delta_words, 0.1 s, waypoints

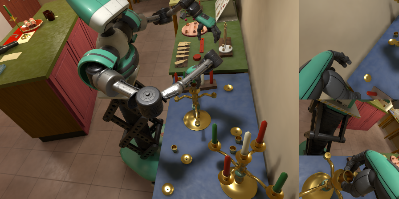R 68 736 790, -2 100 0, -66 -1 75, 24, tips 15 26 125, 24 65 125, 6 65 126, -10 40 65, -21 39 59. L 182 623 1012, 1 100 0, -85 0 53, 73, tips 14 -3 124, 24 -91 126, 6 -91 125, -10 -40 66, -22 -39 59. Base. Camera 1022, -15 70 70, 98 22 0

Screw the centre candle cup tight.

R near 1 cw 38 tipright 1 close 15t502517496i499494499m500491497r500500496l501500497 L near 1 tipaway 0t500501500i500499500m500500500r500500500l500500500 B500500500
